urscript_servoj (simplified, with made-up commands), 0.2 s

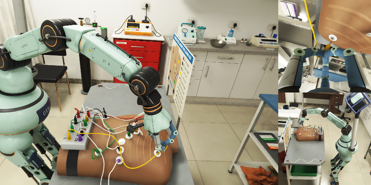R joints 30 55 50 9 49 -106, 665 -365 148, 35 -12 -93, 31 95 -1, 1, tips 0 -9 132, 7 3 131, -5 6 134. Torso joints 303. Base. Camera 538 -828 631, 5 86 -50, 100 -2 6
servoj([0.5207, 0.9624, 0.8674, 0.1497, 0.8564, -1.8479])
rq_move(254)
set_thumb([0.000, -0.009, 0.132])
set_index([0.007, 0.003, 0.131])
set_middle([-0.005, 0.006, 0.134])
set_torso([0.303])
set_base([0.000, 0.000, 0.0000])

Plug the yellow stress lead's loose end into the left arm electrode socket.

servoj([0.5214, 0.9390, 0.9279, 0.1563, 0.8024, -1.8586])
rq_move(255)
set_thumb([0.000, -0.003, 0.128])
set_index([0.002, 0.002, 0.128])
set_middle([0.004, -0.002, 0.126])
set_base([0.000, 0.000, 0.0005])
